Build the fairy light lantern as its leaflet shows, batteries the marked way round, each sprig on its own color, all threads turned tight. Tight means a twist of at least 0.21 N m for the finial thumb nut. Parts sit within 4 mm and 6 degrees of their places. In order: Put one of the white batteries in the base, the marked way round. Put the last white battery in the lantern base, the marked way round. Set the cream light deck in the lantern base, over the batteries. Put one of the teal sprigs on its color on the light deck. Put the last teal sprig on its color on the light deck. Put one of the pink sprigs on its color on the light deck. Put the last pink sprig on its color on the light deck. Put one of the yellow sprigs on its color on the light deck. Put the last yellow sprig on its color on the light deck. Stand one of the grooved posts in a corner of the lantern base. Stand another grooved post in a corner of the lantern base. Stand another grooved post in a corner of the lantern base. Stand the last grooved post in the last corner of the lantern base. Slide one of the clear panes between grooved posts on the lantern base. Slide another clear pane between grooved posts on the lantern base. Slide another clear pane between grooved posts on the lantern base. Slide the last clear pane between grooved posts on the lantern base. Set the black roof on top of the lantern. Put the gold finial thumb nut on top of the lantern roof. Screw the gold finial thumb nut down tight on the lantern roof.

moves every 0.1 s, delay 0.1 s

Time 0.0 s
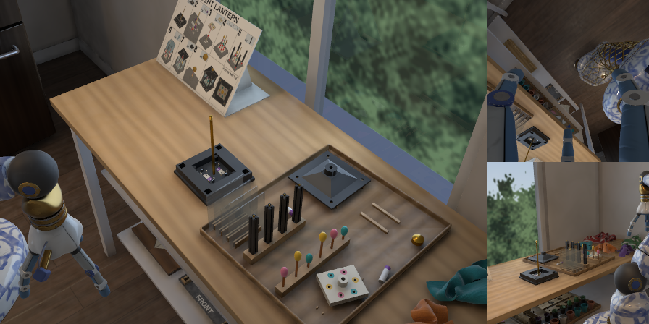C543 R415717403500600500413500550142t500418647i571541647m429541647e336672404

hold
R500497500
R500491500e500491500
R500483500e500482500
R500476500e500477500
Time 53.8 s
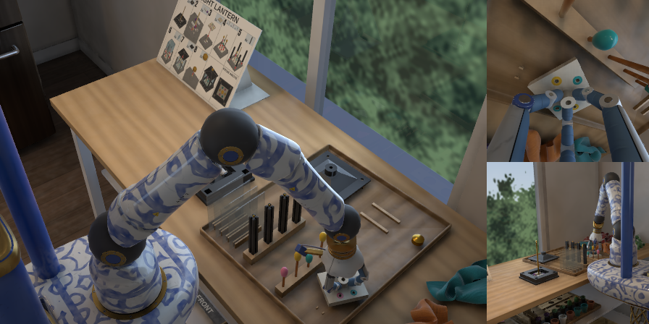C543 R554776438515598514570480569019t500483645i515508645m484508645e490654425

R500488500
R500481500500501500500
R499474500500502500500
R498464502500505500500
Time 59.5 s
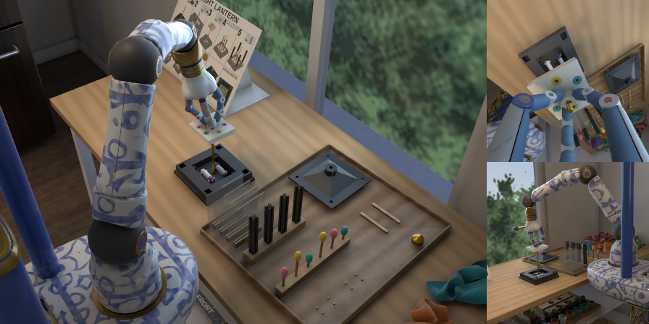C543 R477737537527596490589471465019t500483644i515508646m484508645e447646468

R500523500496500488500m507498497
R500522499497500489500
R501525499498500493500
R502529499498500496500
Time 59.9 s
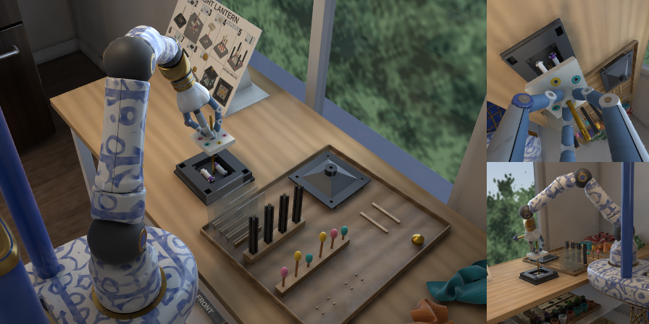C543 R477746537541590486584456467019t500483644i515507645m484509645e443650475

R502533499
R502534499
R502533499
R502530499t500503500i494499498m507496497
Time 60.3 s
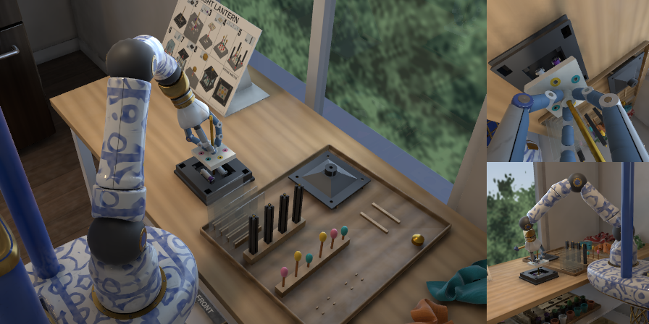C543 R477760537543589484583454468019t500483644i516507645m484509645e443655481

R502521499
R502512499
R502506499
R502503499
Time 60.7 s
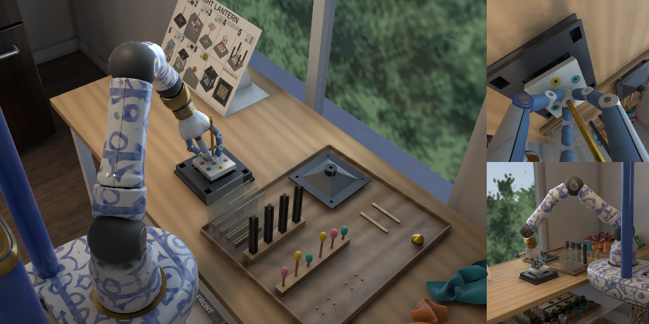C543 R477768537543589484583454468019t500483645i515507646m483508646e443659485

hold
R503501498
hold
hold
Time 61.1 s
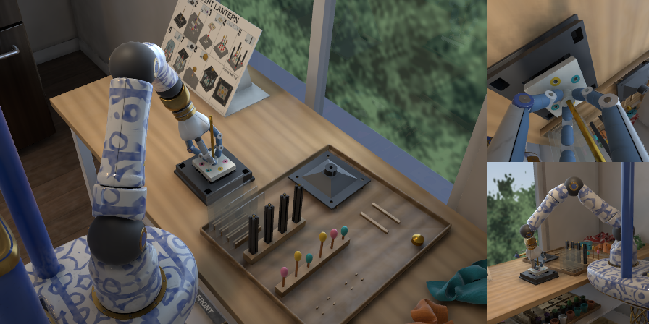C543 R477768537543589485583454468019t500483645i515508646m483509646e443659486

hold
R502502498500499500500i496500498
R502503498500498500500t499503499
R502505498500498499500t499502499i497501499m507497497
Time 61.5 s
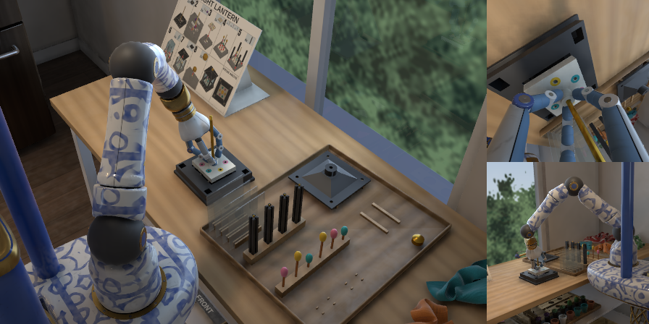C543 R477769537543589486583455469020t500483645i515508646m483509646e443659485

R502505499
Ri497501499
R502501499m506496497
R503501499500503500500
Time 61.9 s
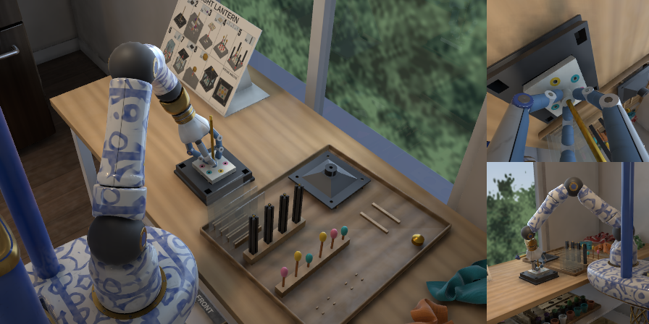C543 R477770537544589486583454470020t500483644i516508646m483509646e442660486

R503501499500505500500
R503500499500506500500t500501500
R502500499500505500500
Ri498501499
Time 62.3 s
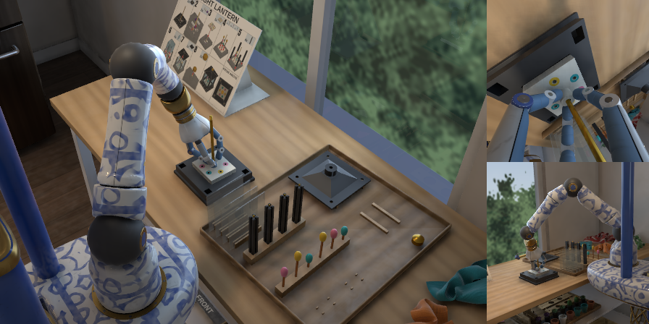C543 R477771537543589484581454464020t500482645i516508646m484509646e443661487

R502501500
R502502500i498500499m504497497
R502503499500498500500
R502504499500497500500
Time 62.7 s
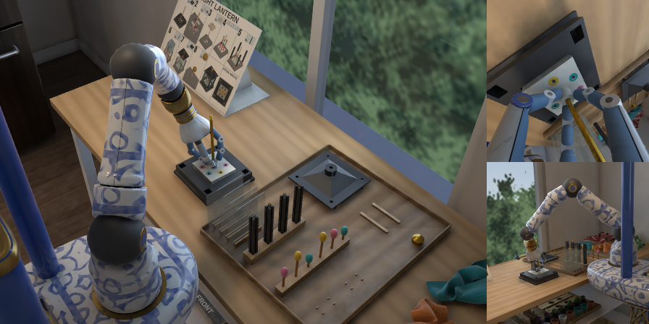C543 R477771537543589483581454464021t500481645i515509645m484508645e443661487

R502504499500496500500
Ri499498500
R502503499
hold
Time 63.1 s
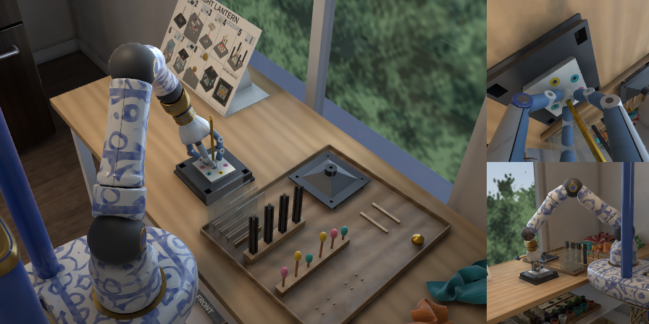C543 R477772537544589485582454467020t500482644i515510646m483509645e442661487

hold
Rt500501500i499499499m502498499
Rt500499500i500501500m500499500
Ri501501500m499500500
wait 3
R500497500t500498501
R497492500t500494503i500499500m499501501
R493485502t500499501i496497498m503499499
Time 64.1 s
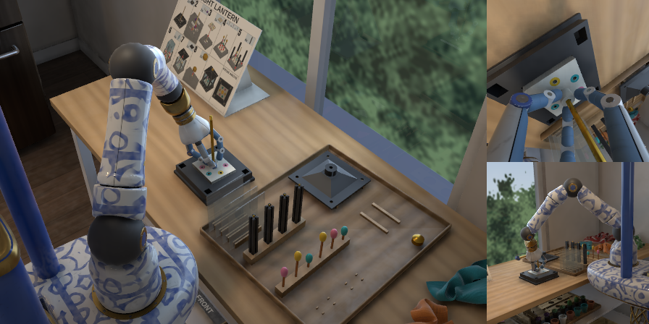C543 R477771537544589485582454467024t500481644i517510646m482510645e442661487

R490479503500500501500t500502500i495496498m505498499
R487471504500501502500i496497498m505497498
R487464505500501503500t500498501i505503502m497502502
R487455505500502504500
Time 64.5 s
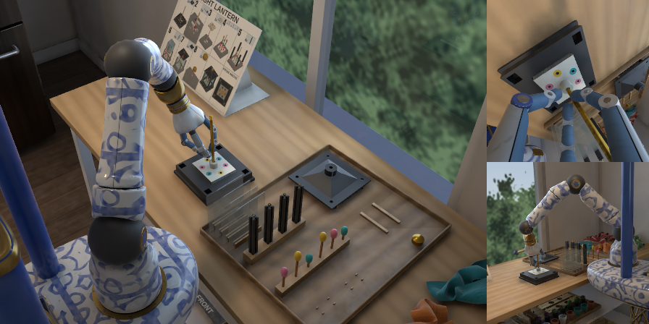C543 R472759539542590485583456466018t500481645i513507644m486508644e441656482

R490448504500502505500
R497443502500503505500t500499501
R506443498499503505500
R518448494499503506500
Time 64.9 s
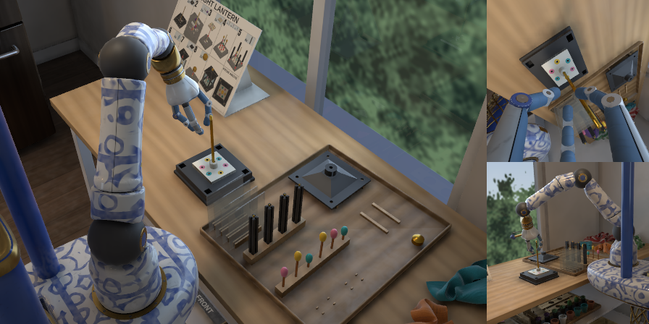C543 R469739540536592485585461463028t500478646i519511646m481511647e441650476

R530455489500503507500
R541466483500503507500
R548477479500503506500
R551489476499504506500
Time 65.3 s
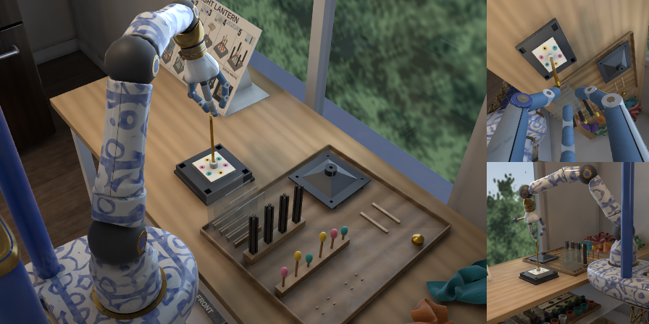C543 R482722534526595484587470460028t500478647i519511647m481511647e446646468

R551497474499504507500
R551504472500503507500e525501491
R550508471500503506500
R549512469500504506500
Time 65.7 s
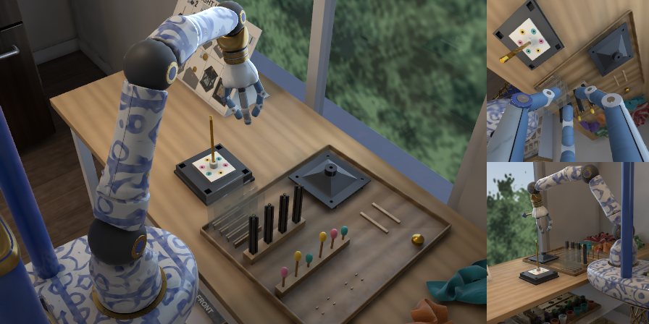C543 R503722522515597483587478456028t500478647i519511647m481511647e455645463

R547514469499504506500
R546516468499503506500
R545517467500503506500
R543518466500503506500
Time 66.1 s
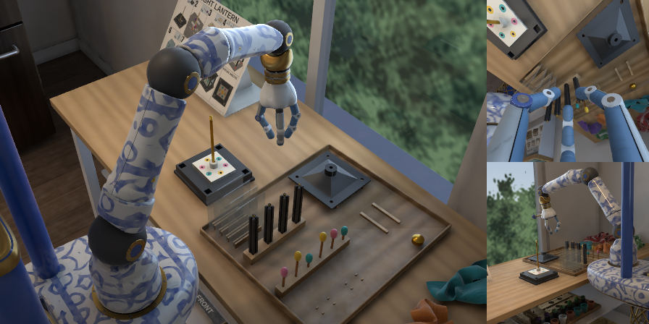C543 R524729507504598481586487451028t500478647i519511647m481511647e468649461

R542519466500503506500
R542521465499503506500
R541522465499503505500
R539523464499503505500
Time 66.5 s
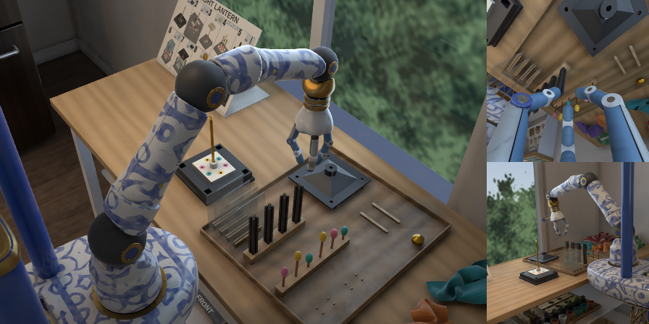C543 R539736494495598481585494448028t500478647i519511647m481511647e478654460

R537525464500503504500
R535529465500502504500
R531532467499502503500
R523533474
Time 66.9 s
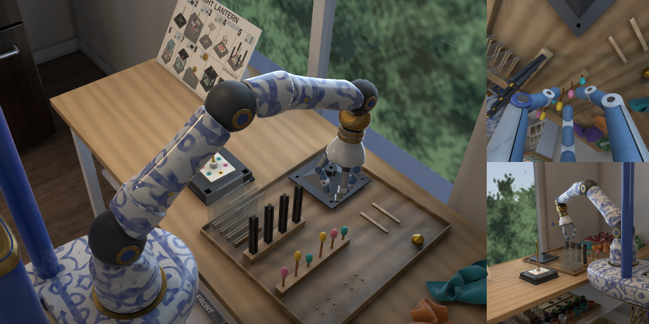C543 R554748479487597480583500445028t500478647i519511647m481511647e491663457

R514532482
R507524491
R503515496
R500508499
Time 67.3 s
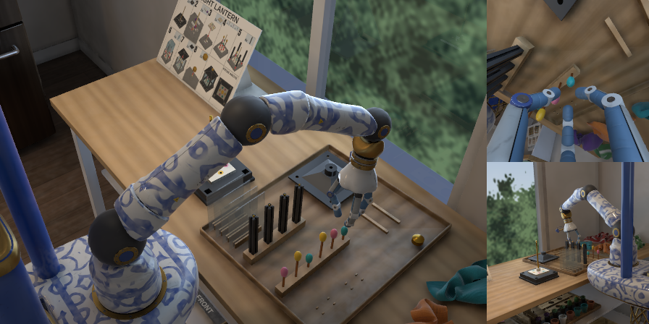C543 R560760472486597480583500444028t500478647i519511647m481511647e498671456

hold
hold
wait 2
R500504500
R500510501
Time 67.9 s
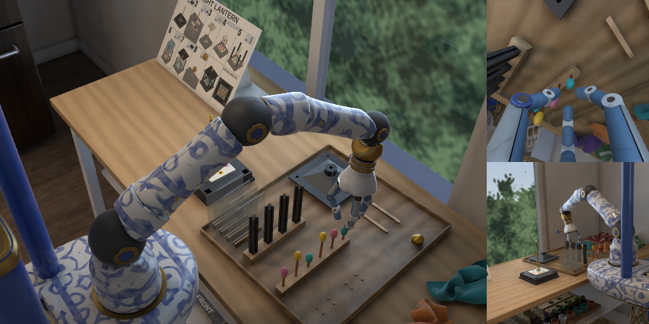C543 R560761472487597480583500444028t500478647i519511647m481511647e498671456

R500515501
R500518501
R500516500
R500512500
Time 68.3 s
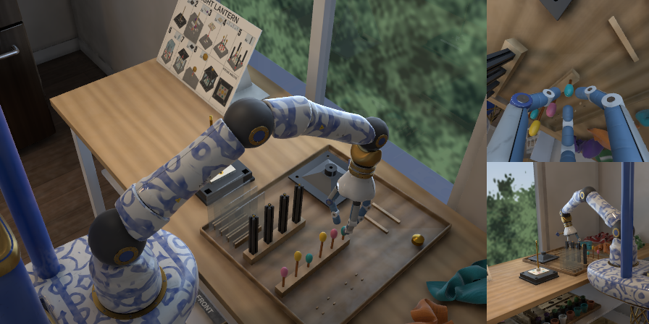C543 R560767472487597480583500444028t500478647i519511647m481511647e499673457

R500507499
hold
hold
R500499500t500503500i498499500m503498500
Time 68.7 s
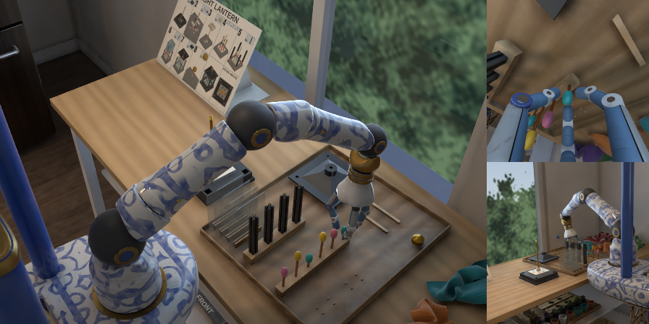C543 R560770472487597480583500444028t500478647i519511647m481511647e500675457

Rt500505500i496497500m505497500
Rt500505500
Rt500505500i496497500m505497500
Rt500505500i495498500m505497500
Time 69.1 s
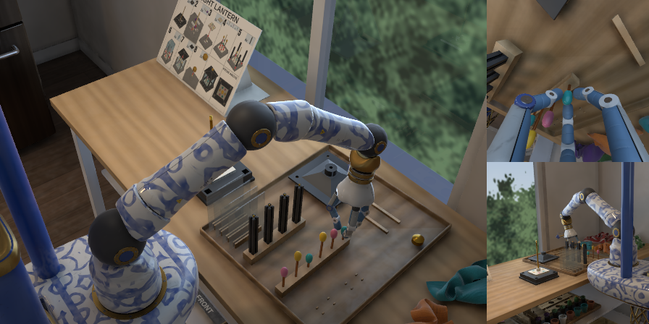C543 R560770472487597480583500444017t500484647i515508647m486508647e500675457

Rt500505500i495498500m505497500
Rt500501500i495498500m501499500
Rt500505498i494496497m507496496
Rt500510495i489493493m513492492
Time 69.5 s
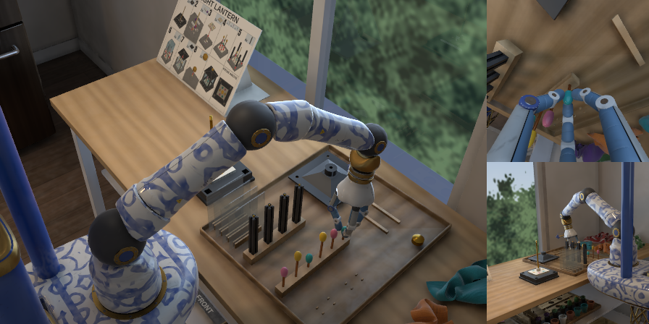C543 R560770472487597480583500444013t500485647i512507648m487507648e500675457

Rm514493492
Rt500510495m513493493
Rm512493493
hold
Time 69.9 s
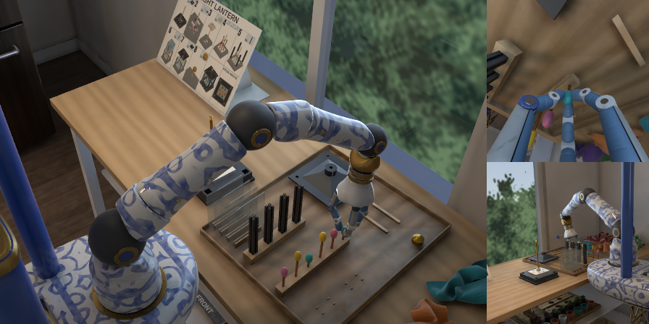C543 R560770472487597480583500444011t500486647i512507647m488507647e500675457

hold
R500495500
R500490500
R500486500
R500484501
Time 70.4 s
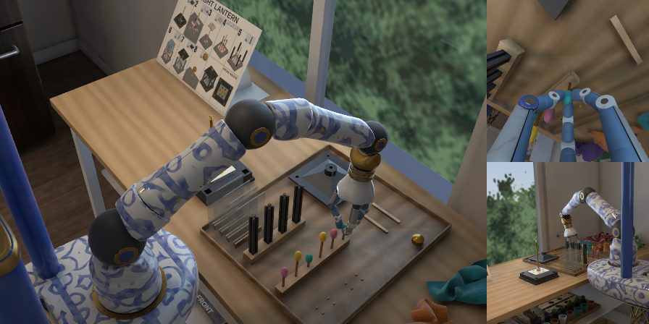C543 R560767472487597480583500444011t500486647i512507647m488507647e499673457

R498486504
R495490508
R490491517e494495504
R484490526e491494507
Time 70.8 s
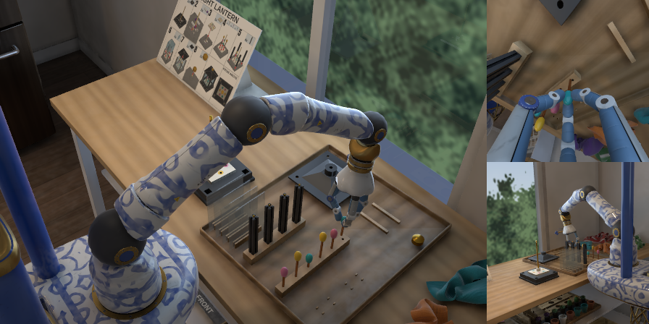C543 R558762476487597480583499444011t500486647i512507647m488507647e497671457

R477489535e487493512
R472490540e485494516
R468490543500498500500e483493517
R466491542500495500500
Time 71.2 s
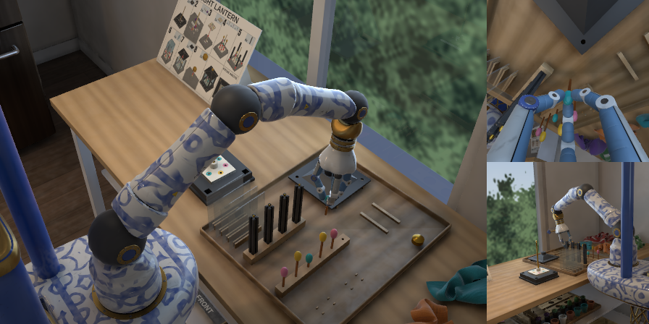C543 R549758490487597480583499444011t500486647i512507647m488507647e493669462

R465493541500493501500
R464494540500493501500
R463495539501492500500
R461496538501492500500
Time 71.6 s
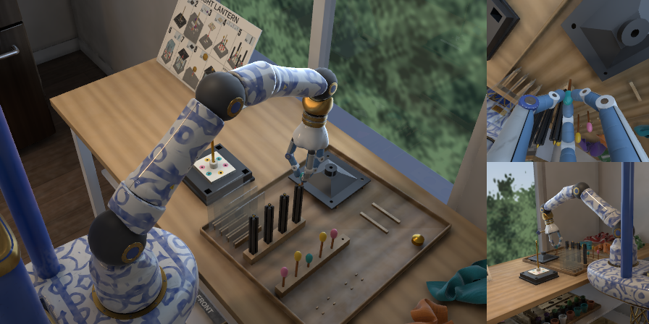C543 R532755509490597478589499454011t500486647i512507647m488507647e483666470

R460497537501491501500
R460498537500491501500
R459498535500491501500
R458499533500491500500
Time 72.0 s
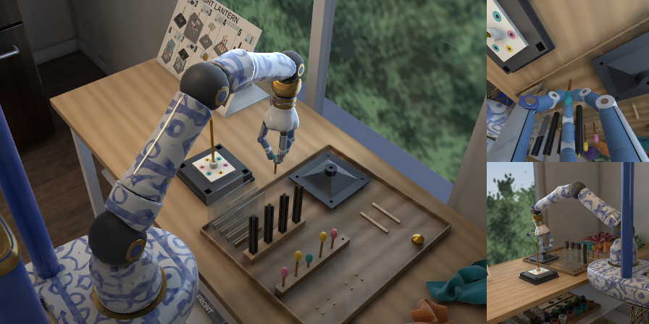C543 R515754525492597477594500466011t500486647i512507647m488507647e476666477

R456500531500491500500
R455501530501492501500m511492493
R454501528501492501500
R455501524500493501500
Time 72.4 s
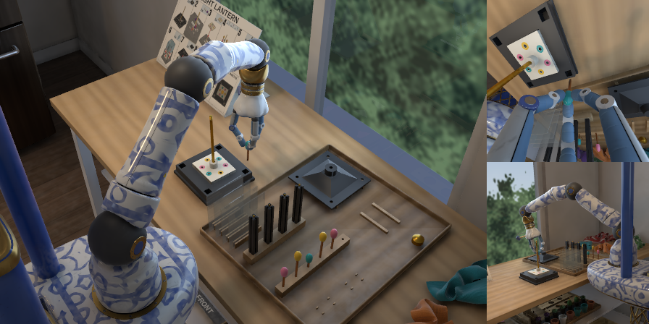C543 R499754537494597477597500476011t500486647i512507647m488507647e470666482

R459501519500494500500
R467500514500496500500
R478501507500497500500
R487503502
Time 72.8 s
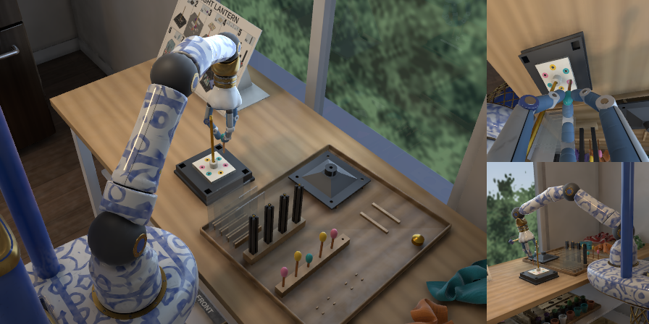C543 R483755545496597476599500485011t500486647i512507646m488507647e461667487

R494506500
R498507500
R500506500
hold
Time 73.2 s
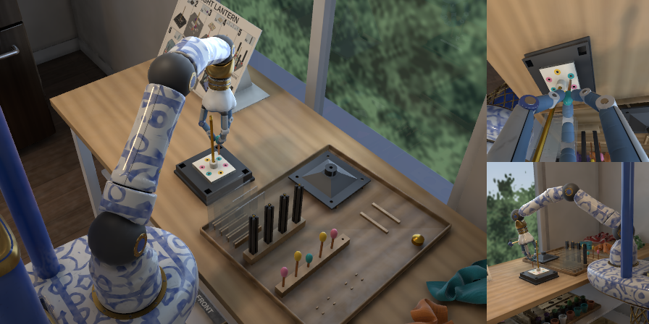C543 R481757545496597476599500485011t500486647i512507646m488507647e461667487

hold
hold
Ri490493494m510492494
hold
R500500500
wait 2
R500503499
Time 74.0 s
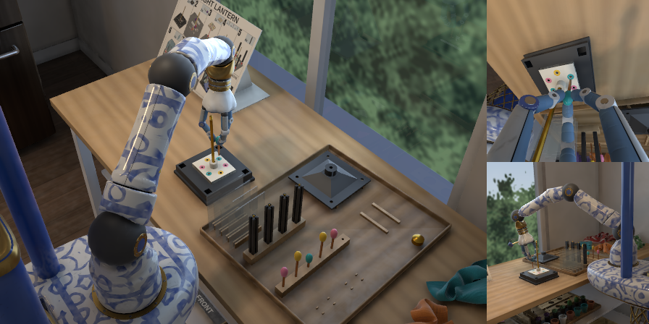C543 R481758545496597476599500485011t500486647i512507646m488506647e461667487

R500506499
R500508499
R500508500
R500507500
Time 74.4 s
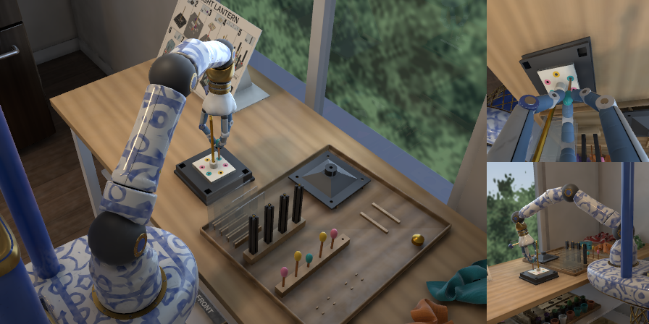C543 R481761545496597476599500485011t500486647i512507646m488506647e461668488

R500506500e504503500
hold
R500501500
hold
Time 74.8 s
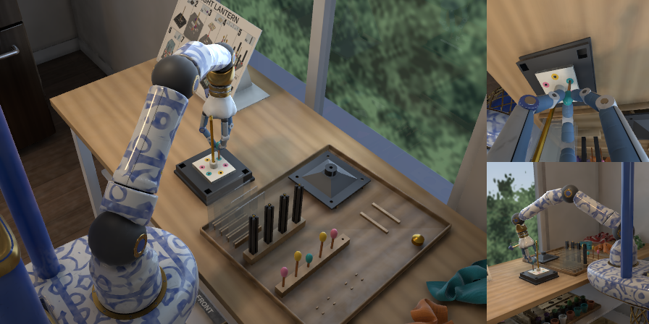C543 R481762545496597476599500485011t500486647i512507646m488506647e462669488

hold
R500502499t500509495i491493494m509493495
R499504498t500507496i493494495m507494496
R499505498t500506497i495495497m506495497
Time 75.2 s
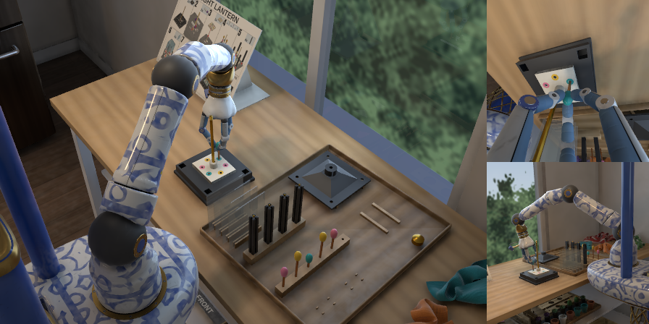C543 R481763544496597476599500485011t500486647i512506646m488506647e462669488

R500504499i496496497m505496497
R500503500t500506498i496497498m505497498
R500501500t500505498i497497498m504497498
hold
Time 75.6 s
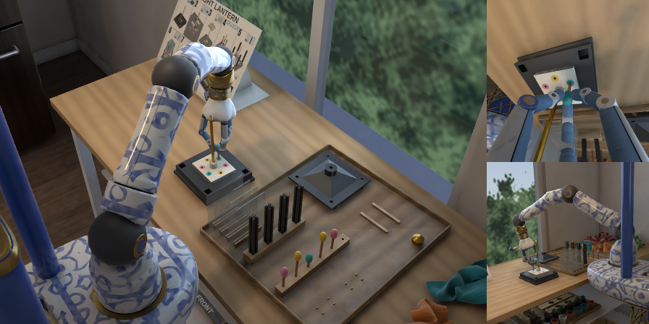C543 R481764544496597476599500485012t500486647i513507646m488507647e462669488

Rt500506497i496496498m505496497
Rt500504498i497497498m504497498
Rt500501499i499499499m501499499
Rt500499500i501500500m499500500
Rt500499500i501501500m499501500
Rt500498500i502501500m498501500
Rt500498500i502501500m498501500
Rt500495500i505503500m495503500
Ri503502500
